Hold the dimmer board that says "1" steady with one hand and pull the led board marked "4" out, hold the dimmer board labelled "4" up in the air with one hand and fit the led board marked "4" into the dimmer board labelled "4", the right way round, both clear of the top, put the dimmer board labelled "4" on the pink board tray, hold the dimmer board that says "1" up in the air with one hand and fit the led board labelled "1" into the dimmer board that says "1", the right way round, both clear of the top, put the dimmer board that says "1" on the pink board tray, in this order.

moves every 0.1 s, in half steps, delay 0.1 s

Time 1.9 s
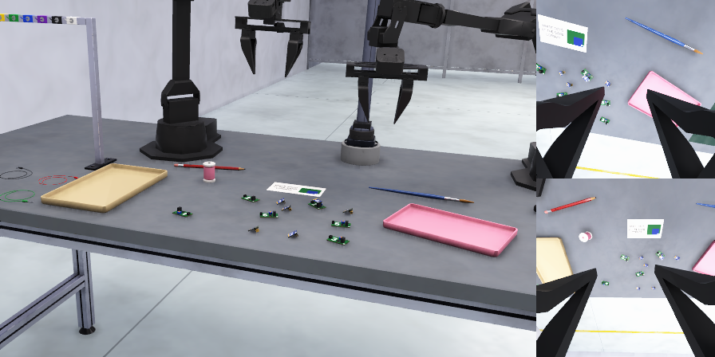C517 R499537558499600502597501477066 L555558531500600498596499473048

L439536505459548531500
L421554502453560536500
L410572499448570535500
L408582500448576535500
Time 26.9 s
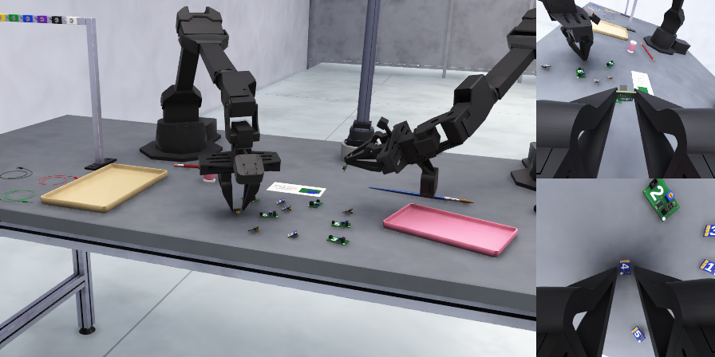C517 R486597519504597523597491522012 L540575528424545546545487588019

hold
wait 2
R510466490493498497500 L496460499495500509500
R513444487491498495500 L497460497
R522424489488492490500 L498460493495498509500
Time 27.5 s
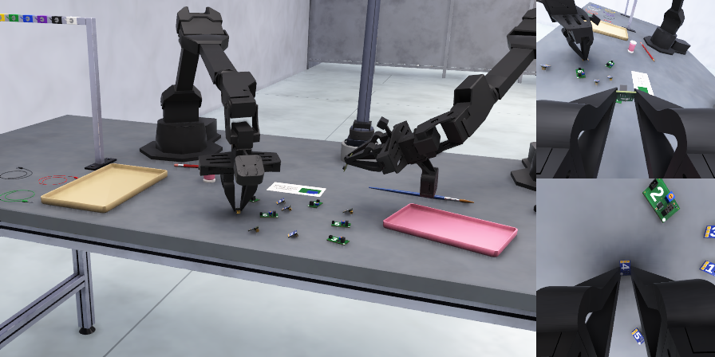C517 R486597519504597524597490522011 L540575528423545546545487588019

R533408491484484485500 L501460493
R559398497479472472500
R587394504475458461500 L500460490
R619390509468444451500
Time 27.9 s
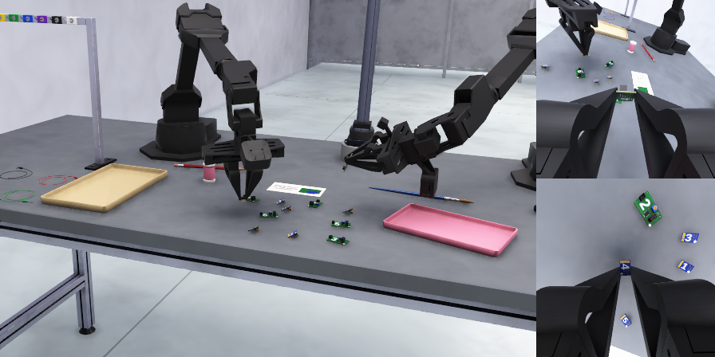C517 R491589520512597520592482534011 L540576528423545546545487588019

R638388514463434441500
R651384520456428436500
R654380523452430435500
R646382523450438438500
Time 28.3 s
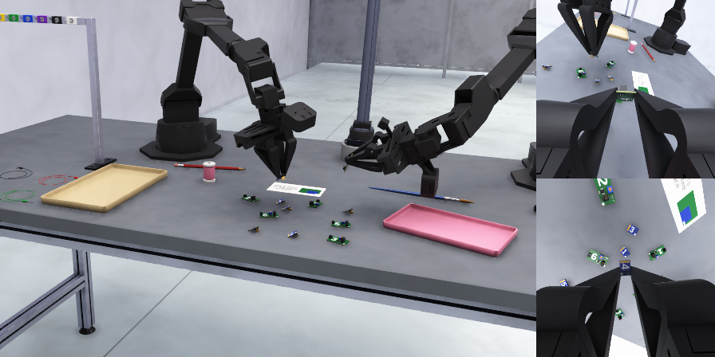C517 R512577522536593512563466570011 L540576527423545545545487588019

R633388520453446444500
R604404515461460456500
R574418511470472468500
R544432503478484480500
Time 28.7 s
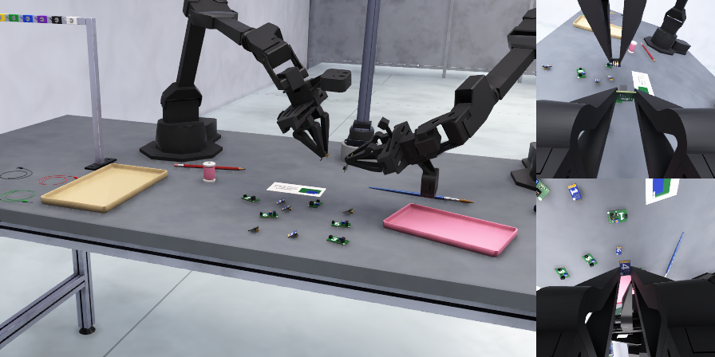C517 R529568526555583508535468588011 L540576527423545545545487588019

R524440499483492486500
hold
hold
hold
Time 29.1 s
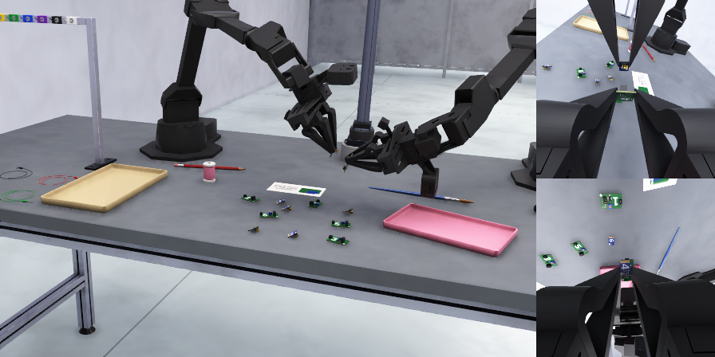C517 R532567526557582508531470590011 L540576527423545545545487588019

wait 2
R492458494491500498500
R475470490492502506500
R445502486495502519500 L498460493
R413532481500504531500
R381552478502504542500
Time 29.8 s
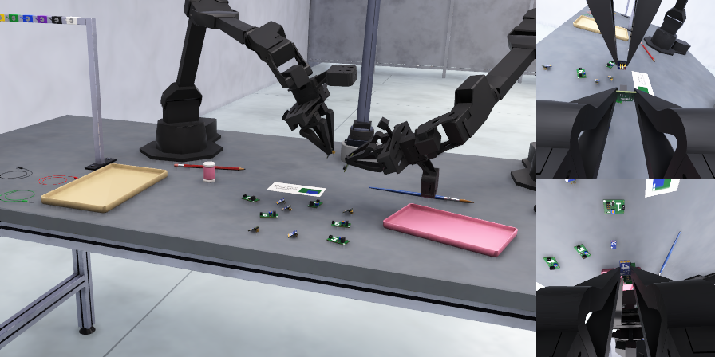C517 R529568526553584508532472590011 L540575527423545545545487588019

R358566478505504551500
R350566476506504556500
R351560477505504558500
R361556477506504556500
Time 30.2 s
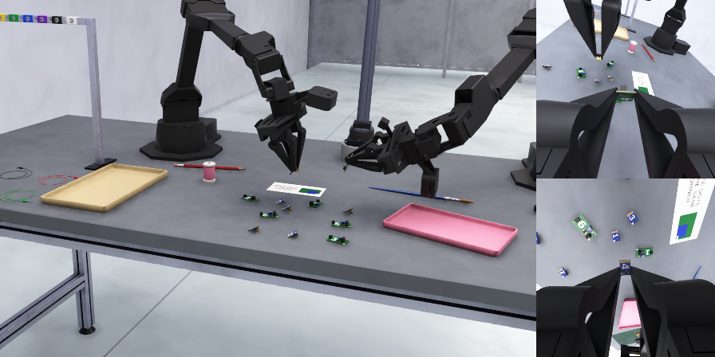C517 R507580522527596510540480589011 L540575527423545545545487588019

R375558483505504551500
R399562490507504542500
R424560495505504532500
R453550498
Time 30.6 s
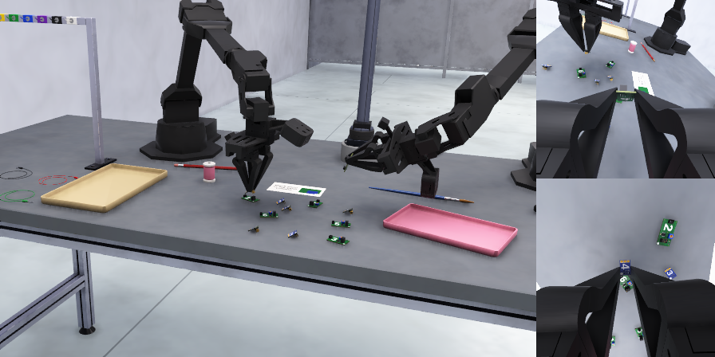C517 R491589520503599513545487588011 L540575527423545545545487588019

R474538497
R487522494
R494510492
hold
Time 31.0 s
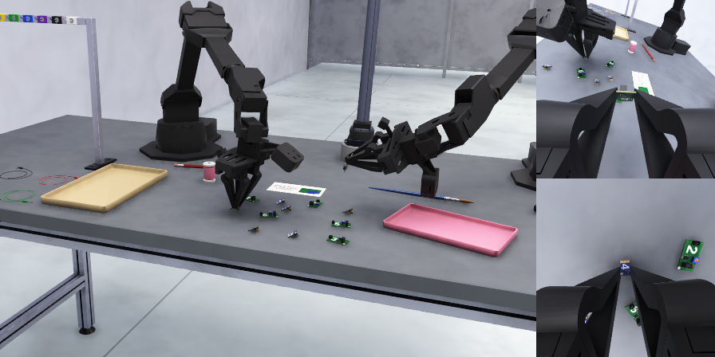C517 R485598521495599515547489588011 L540575527423545545545487588019

R495496493497502500500
hold
hold
R495496493497502500511
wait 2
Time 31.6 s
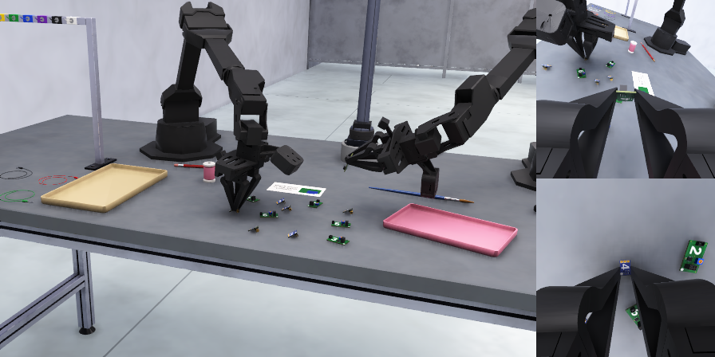C517 R485598521494599515547489588018 L540575527423545545545487588019

hold
R499474492494500498500
R506444487490500497500 L496462489495498506500
R510420485487498494500 L496466489
R514402483 L494470488496498505500
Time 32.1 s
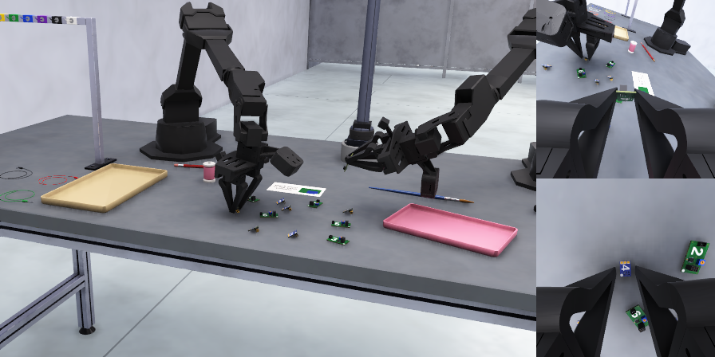C517 R485598521494599516547489588022 L540575527423545545545487588019

R517398483485498496503 L494472488
R513408487488498498500
R510424490490498500500
R510438490490498500500
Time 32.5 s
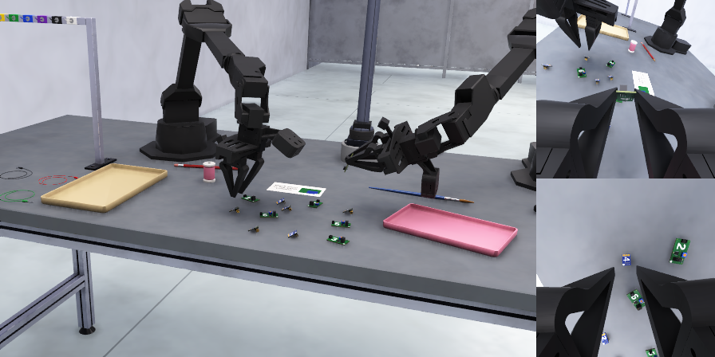C517 R486589520494599514546490588025 L540576527423545545545487589019

hold
hold
R509458489
hold
hold
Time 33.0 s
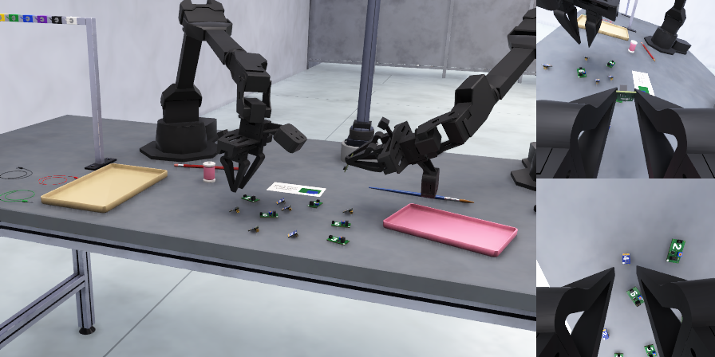C517 R486588520493599514546491588025 L540576527423545545545487589019

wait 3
R505480494494500498500
R501500496496500499500
R500518497497502500500
R497534497500502500500
R494540498502502501500
R494536498
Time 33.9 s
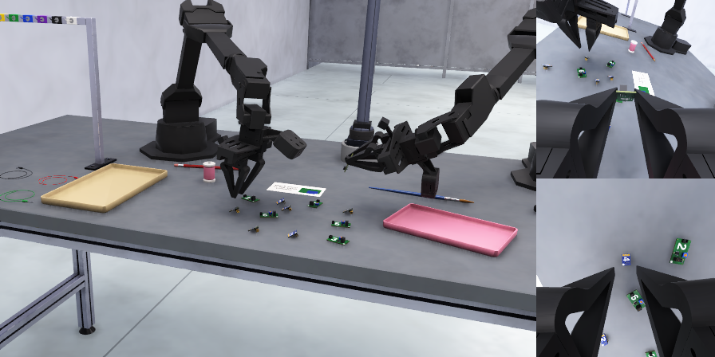C517 R486593520493599515546490588025 L540575527423545545545487589019

R493524497
R494514495497504500500
hold
hold
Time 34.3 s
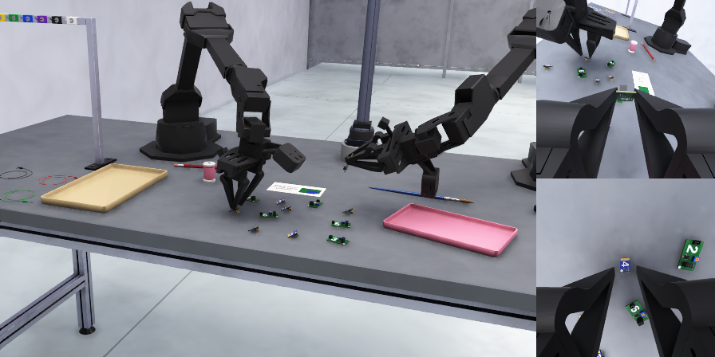C517 R485597520492599515547490588025 L540575527423545545545487589019

hold
R495492496497502500475
hold
hold
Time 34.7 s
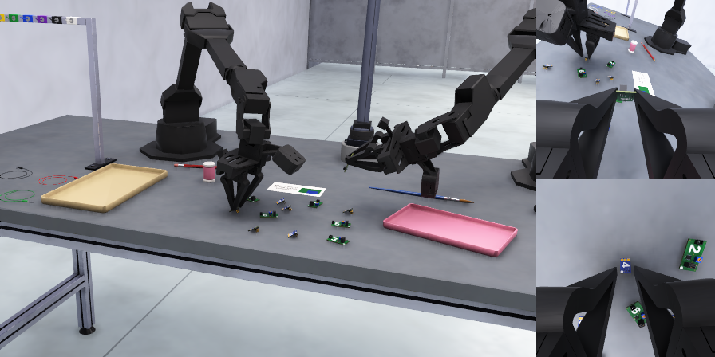C517 R485597521492599515547490588012 L540575527423545545545487589019

R497490495
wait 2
R502466488493500497500 L495476491
R507442485489498494500 L495480491499498504500
R519424487488498490500 L495482491
R536406491485496483500 L495484491
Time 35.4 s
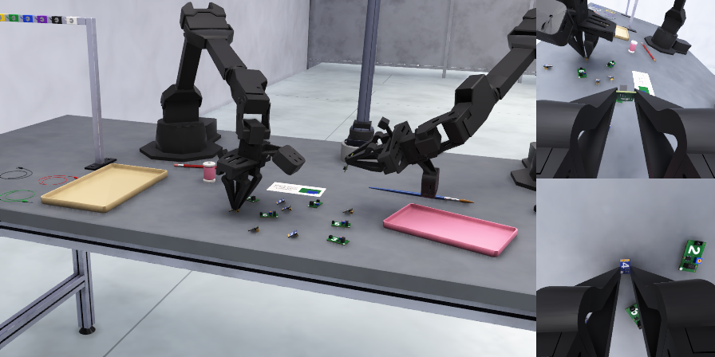C517 R485596521493599515547490588011 L540576527423545545545487589019

R562396496483496473500
R590394504482494462500
R619390509482494449500
R640386511480494440500
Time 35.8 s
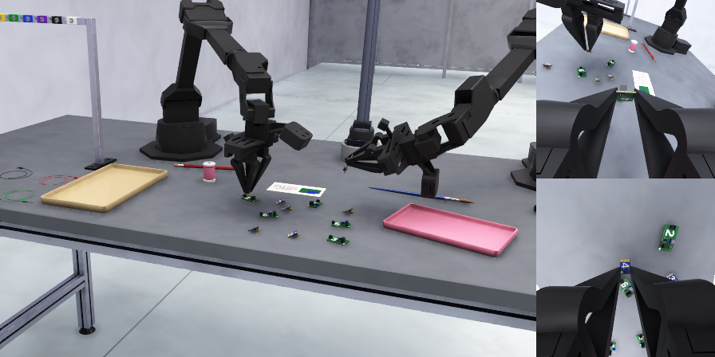C517 R495586522508599511544486589011 L540576527423545545545487589019

R648382512482496434500
R650378512483498432500
R645380512483498435500
R635382512482498439500
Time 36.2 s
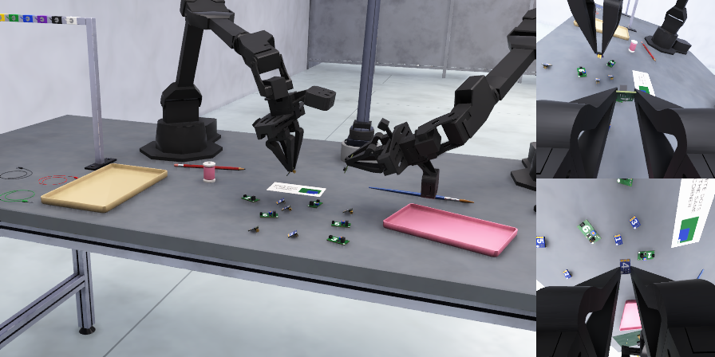C517 R517574524540592507537477590011 L540576527423545545545487589019

R610392507482498452500
R581406504486500463500
R550424499
hold
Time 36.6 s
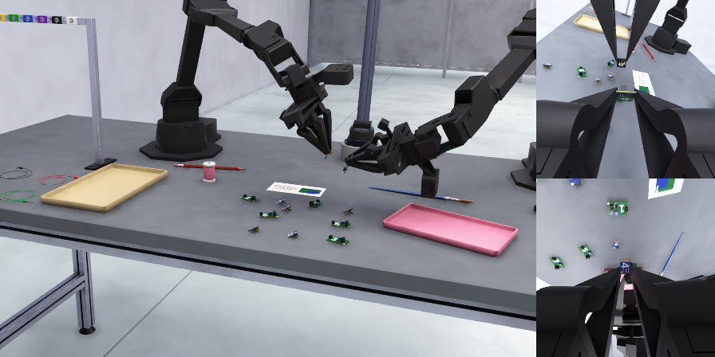C517 R531566526556582505533472590011 L540576527423545545545487589019

hold
R509450495489500491500
R508452496
hold
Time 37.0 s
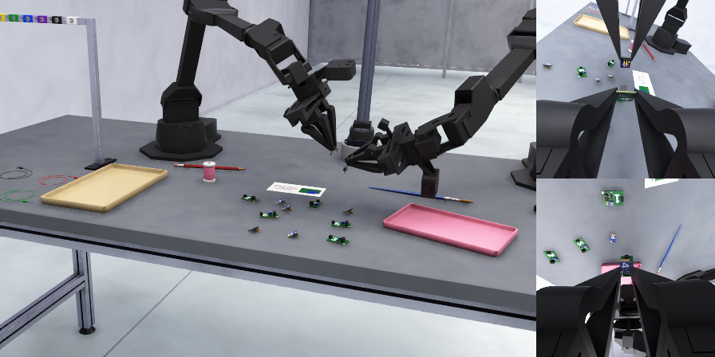C517 R531565526558581504532472590011 L540576527423545545545487589019

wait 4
R510474498494500495500
R514490496495500496500
R518500494497502497500
R521504494498500499500
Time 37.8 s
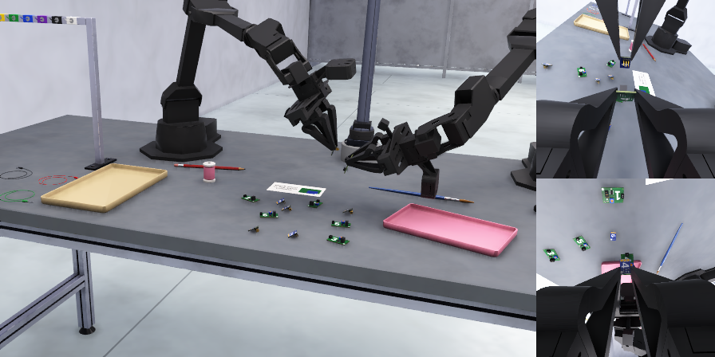C517 R532565525559581503533473590011 L540576527423545545545487589019

R521500494
R519490492
R515484494497500497500
hold
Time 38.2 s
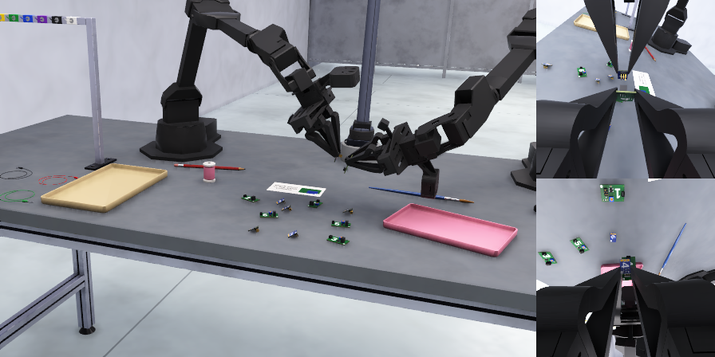C517 R534569525558581504533472590011 L540576527423545545545487589019

hold
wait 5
R513478497
R515478497
R517478498
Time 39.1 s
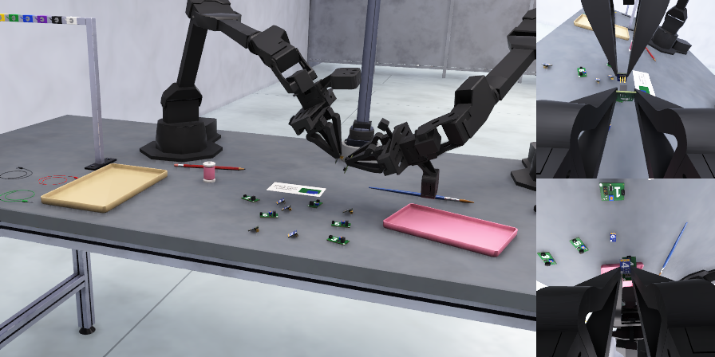C517 R534569524558582505533471590011 L540576527423545545545487589019

R515478497
R514478496497498497500
R511480496
hold
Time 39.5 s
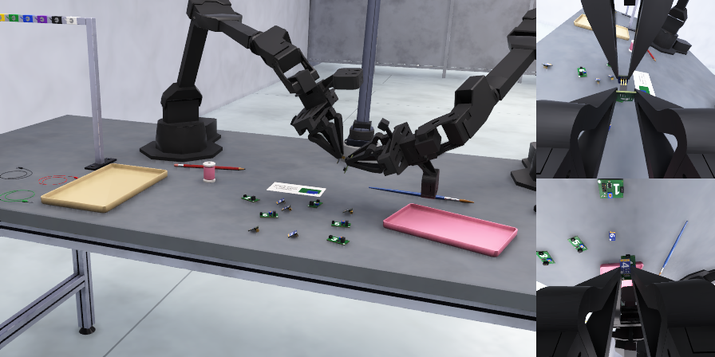C517 R535569524558582505533471590011 L540576527423545545545487589019

hold
hold
R510478498
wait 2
R519476505494498495500 L487466507499500507500
R528472510495496493500 L481452520498502512500
R542474518495494493500 L473442533500504513500
R554476526496492492500 L466434545500506516500
R566478533496490492500 L461428554499508517500
R575482541496488492500 L455422564500510518500
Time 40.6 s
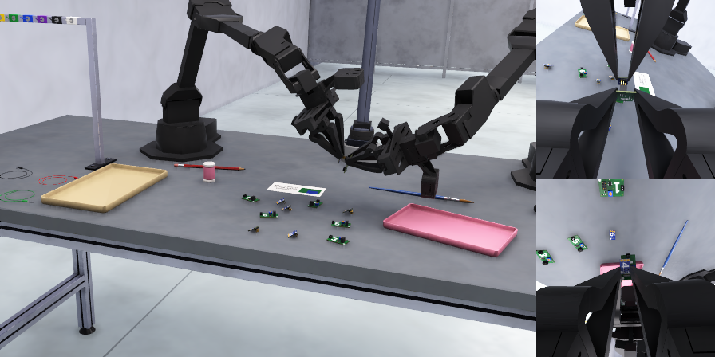C517 R535569524558582505533471590011 L540576527423545545544487589019

R583484544 L450418570500512518500
R587486548498486490500 L448414576499512520500
R586486549
R579484546 L452418572
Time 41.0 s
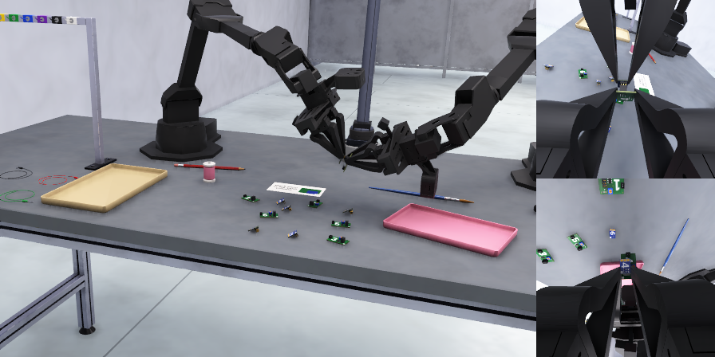C517 R536569524558581505533471590011 L539575527422544545544486589019

R562480532496490492500 L466430552497510516500
R542476518495494493500 L482446529497506510500
R523472503495498496500 L494460508495504506500
R506470492494500498500 L505470491495500503500
R499470489 L508474484493500502500
R494468485493502497500 L508476481
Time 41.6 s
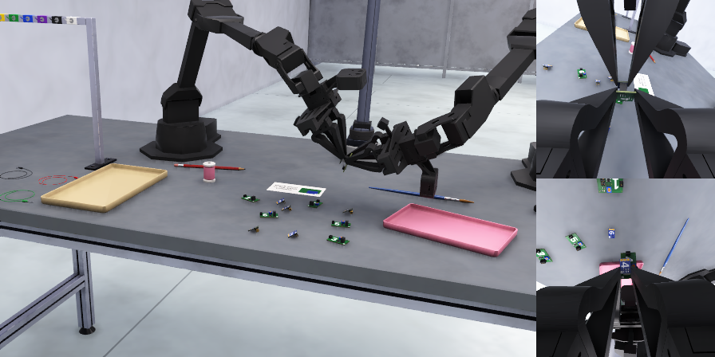C517 R536569524557582505533471590011 L540575527423545545544487589019

R499468489494502495500 L503474487
R503470490 L499470492496498505500
R505470491494500495500 L498468493
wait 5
L499468494495500506512
hold
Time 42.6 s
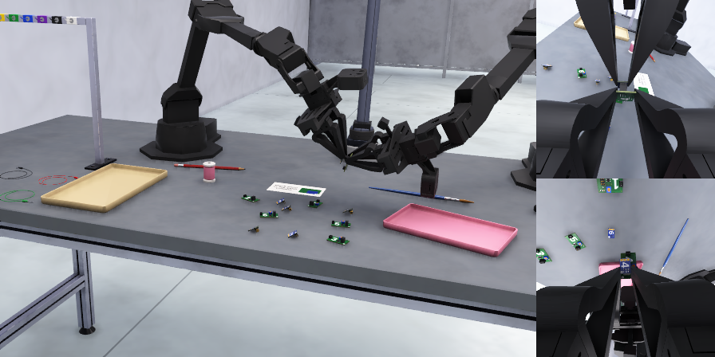C517 R536569524557582505533471590011 L540575527423545545544487589019

hold
hold
L501464493
L508454491
L522446489
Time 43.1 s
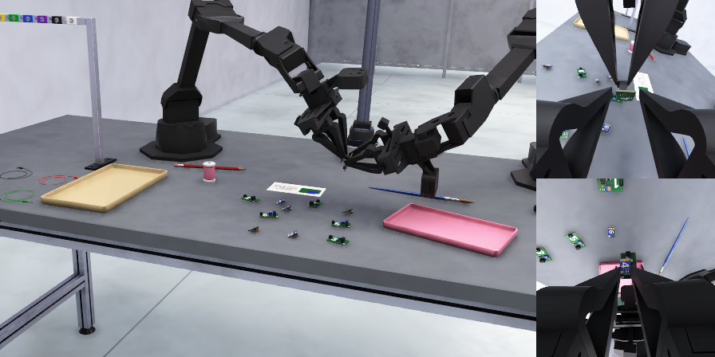C517 R536569524557582505533472590011 L540576527423545546545487588031

L541438484
R508476494490496497500 L566434489498500506500
R516484493483486499500 L592436498497500503500
R530492491468470505500 L617440518497502503500
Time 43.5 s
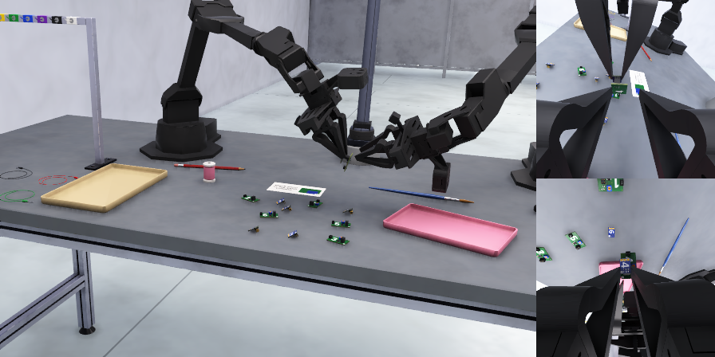C517 R536569523557582504531473591011 L548571527424545546545486588031

R546502491450450511500 L638446540497504503500
R562508491433430515500 L651452556497504503500
R573510487421414521500 L656458562
R578512483415406526500 L653460562
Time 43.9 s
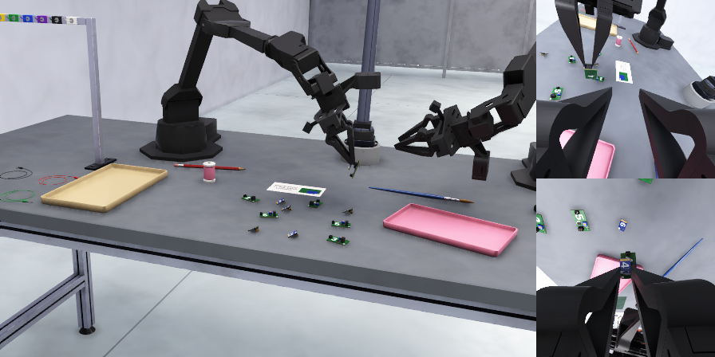C517 R543573522550587498499503600011 L570567534425546548547485587031

R578510481412402529500 L644464563498496506500
R579510482412398532500 L624470557
R580508480414398533500 L593476547495496506500
R580508480414398536500 L560482534
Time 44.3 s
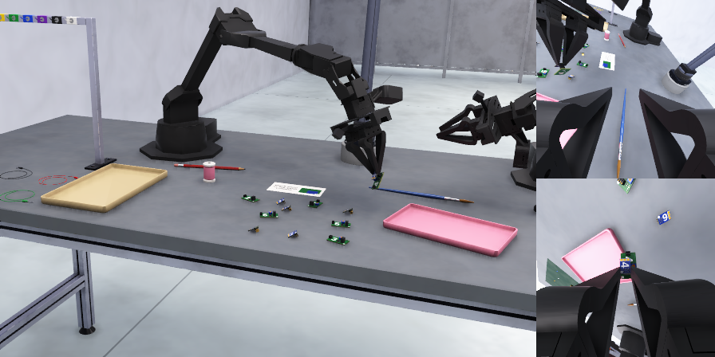C517 R554579520539590482444539573011 L591564543424545546545486588031

R580506480417398538500 L533486519496498505500
R582506482418398541500
R581506483419398545500
R578504483422404545500
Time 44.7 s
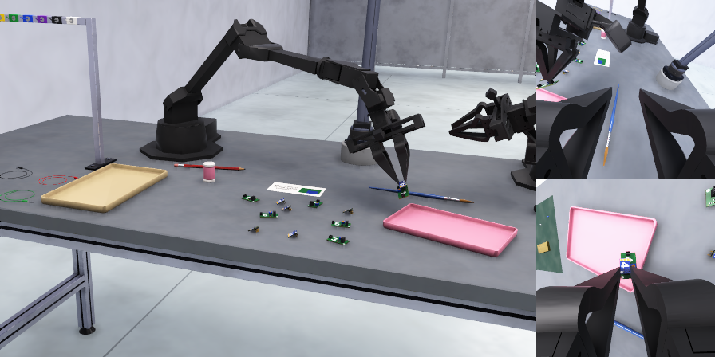C517 R565585518534587465408539510011 L595564546423545546545486588031

R574500485428412544500
R565494486438426538500
R553486486452444528500
R539480488466464516500
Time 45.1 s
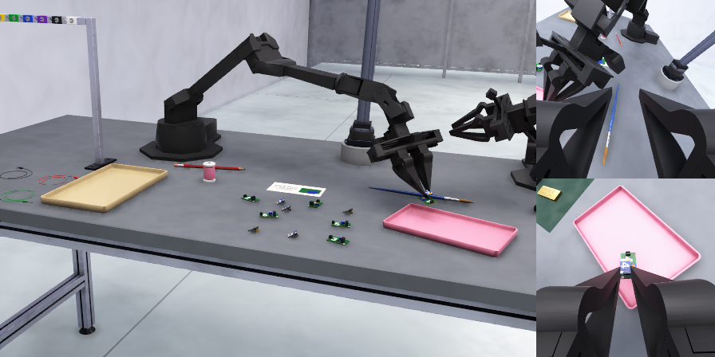C517 R574589517532581452409511459011 L595564546423545546545486588031

hold
hold
hold
hold
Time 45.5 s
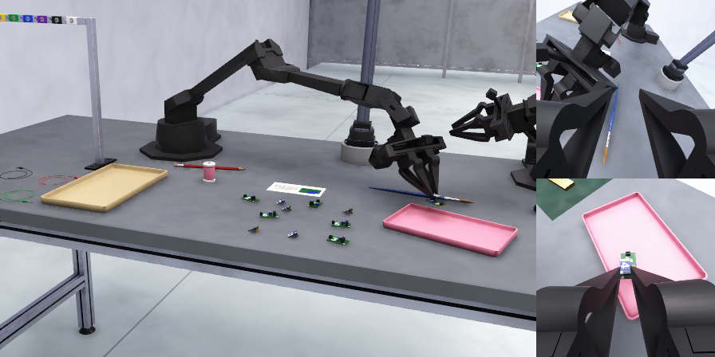C517 R576590516532580449412504452011 L595564546423545546545486588031

R511470496
R508478496495498496500
R505490497498500496500
R501504496
R498516493
R495522493498502499500
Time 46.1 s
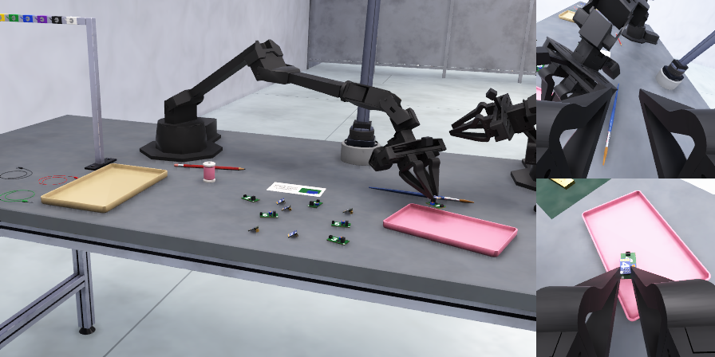C517 R576592516532580449413505452011 L595564546423545546545486588031

R495520491
R493510489
R496500489
R496490489
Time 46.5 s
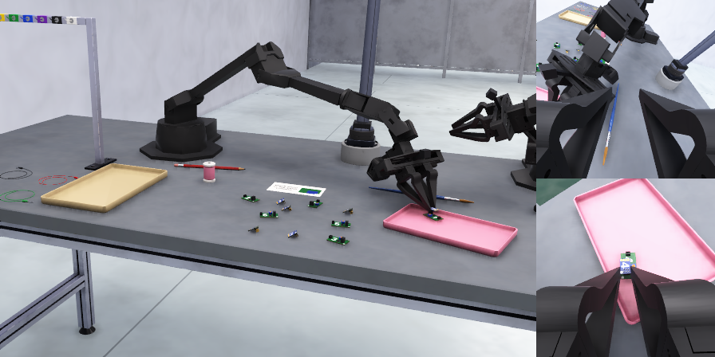C517 R575597516531580449412504452011 L595564546423545546545486588031

hold
hold
hold
R495486491500502497511
hold
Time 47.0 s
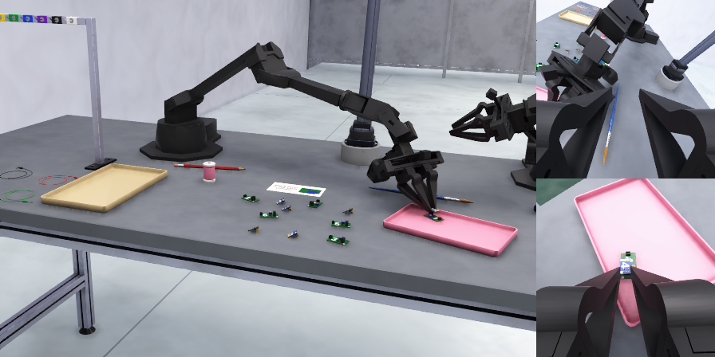C517 R576598516532580449413504452011 L595564546423545546545486588031

hold
R496484492
R501466496495500496500
R507436501492498494500
